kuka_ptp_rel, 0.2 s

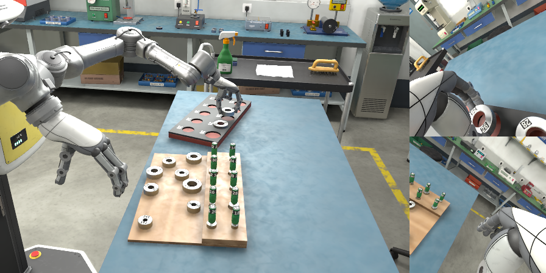R joints 51 93 -15 115 -91 87 -142, 495 -354 262, 0 0 -100, 100 0 0, 104, tips 9 -10 133, 25 112 135, 7 113 135, -11 113 131. L joints 62 83 -69 103 54 -64 76, 691 511 66, 3 2 -100, -87 -50 -3, 46, tips 13 -19 134, 26 -80 136, 7 -82 136, -11 -47 60. Torso joints 590. Base. Camera 795 -953 694, -12 88 -46, 99 15 3

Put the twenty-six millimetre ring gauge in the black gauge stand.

R: PTP_REL {A1 -0.05, A2 0.04, A3 0.03, A4 0.01, A5 0.03, A6 -0.04, A7 -0.01}
L: PTP_REL {A1 -0.85, A2 -0.48, A3 -0.14, A4 -0.21, A5 -0.97, A6 0.56, A7 0.63}
L: GRIP(30.9)
